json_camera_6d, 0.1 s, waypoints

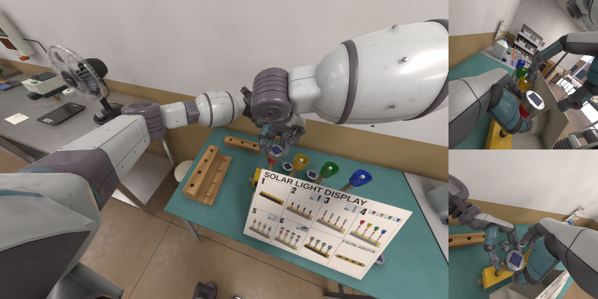R 196 -22 532, 1 65 76, 90 -33 28, 73, tips 21 11 153, 33 104 155, 9 104 154. L 200 14 606, -14 96 -26, -99 -11 10, 36, tips 22 -19 153, 21 -96 155, 9 -55 93. Base. Camera 692, 0 -66 -75
{"right": {"position": [0.196, -0.022, 0.532], "rotation": [-0.435, -0.678, 0.593, 0.900, -0.334, 0.279], "gripper": 0.073, "thumb": [0.021, 0.011, 0.153], "index": [0.033, 0.104, 0.155], "middle": [0.009, 0.104, 0.154]}, "left": {"position": [0.200, 0.014, 0.606], "rotation": [-0.066, -0.266, -0.962, -0.989, -0.114, 0.099], "gripper": 0.036, "thumb": [0.022, -0.019, 0.153], "index": [0.021, -0.096, 0.155], "middle": [0.009, -0.055, 0.093]}, "base": [0.000, 0.000, 0.000]}

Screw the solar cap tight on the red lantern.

{"right": {"position": [0.196, -0.022, 0.532], "rotation": [-0.435, -0.678, 0.592, 0.900, -0.335, 0.278], "gripper": 0.073, "thumb": [0.021, 0.011, 0.153], "index": [0.033, 0.105, 0.155], "middle": [0.009, 0.104, 0.154]}, "left": {"position": [0.199, 0.023, 0.604], "rotation": [-0.069, -0.261, -0.963, -0.988, -0.112, 0.101], "gripper": 0.035, "thumb": [0.022, -0.020, 0.153], "index": [0.021, -0.097, 0.155], "middle": [0.009, -0.054, 0.092]}, "base": [0.000, 0.000, 0.000]}
